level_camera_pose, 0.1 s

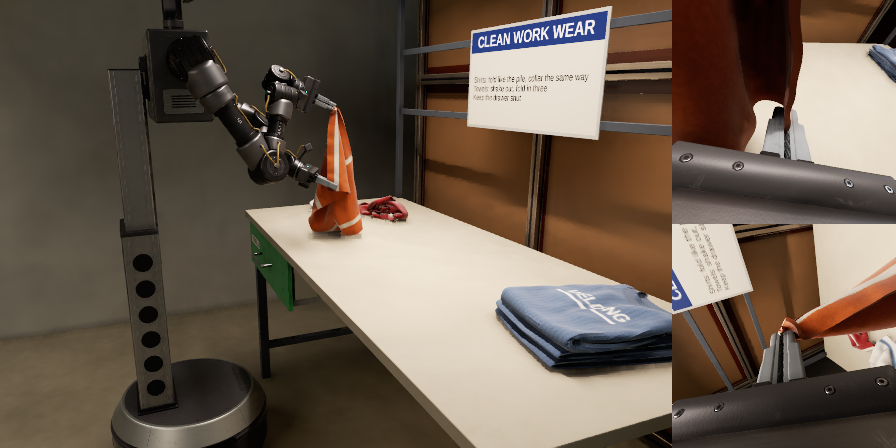R -17 58 1858, 85 41 33, -39 91 -15, 3. L -12 321 1811, 91 40 -12, -13 0 -99, 3. Base. Camera 1340, 0 24 97, 100 1 0
R496514714585541533461591485003 L497580703591540488487500401003 B500500500

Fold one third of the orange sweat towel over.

R496514714585541533461591485000 L497580703591540488487500401000
